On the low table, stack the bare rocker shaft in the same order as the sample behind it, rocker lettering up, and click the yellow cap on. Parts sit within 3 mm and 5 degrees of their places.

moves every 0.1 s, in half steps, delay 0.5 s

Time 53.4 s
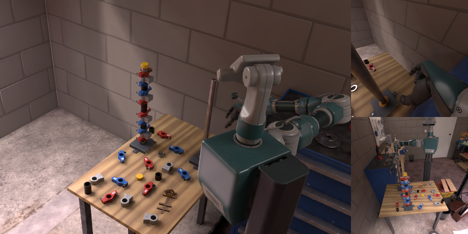C535 R578752618453588507515500599042t515507624i515585625m506543574r490541566l479539560e658682538

hold
B502496504
B505490511
R501500498 B510482519
B514475526
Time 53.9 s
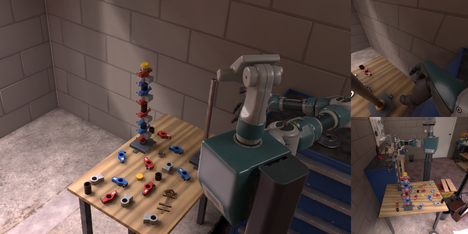C535 R582748618451587510520500598042t515507624i515585625m506543574r490541566l479539560e660682536

B517468532
B520463538
B522460542
B524457545
B525456546
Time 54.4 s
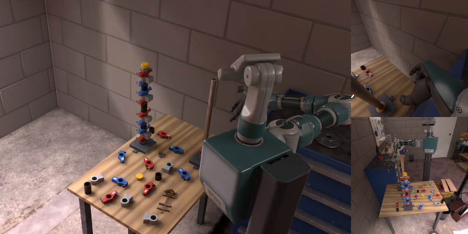C535 R577748625451587508515500599042t515507624i515585625m506543574r490541566l479539560e660682547

B526456547
B525457546
B523459544
B521462540
B518467534
